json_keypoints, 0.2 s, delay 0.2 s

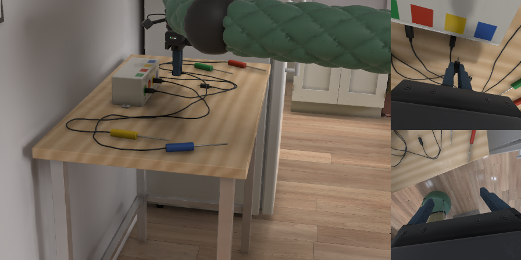R 580 -504 287, 0 0 -100, 0 -100 0, 110. L 836 -303 65, 0 0 -100, 10 -99 -1, 11. Camera 307 1262 562, 27 -89 -38, -95 -30 2
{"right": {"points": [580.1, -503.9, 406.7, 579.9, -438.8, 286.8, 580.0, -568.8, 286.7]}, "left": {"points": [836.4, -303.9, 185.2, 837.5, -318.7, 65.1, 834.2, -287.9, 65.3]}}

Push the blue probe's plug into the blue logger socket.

{"right": {"points": [580.4, -504.4, 405.9, 580.3, -439.3, 285.9, 580.3, -569.3, 285.8]}, "left": {"points": [869.6, -326.4, 164.4, 872.1, -336.3, 44.4, 869.7, -316.4, 44.4]}}
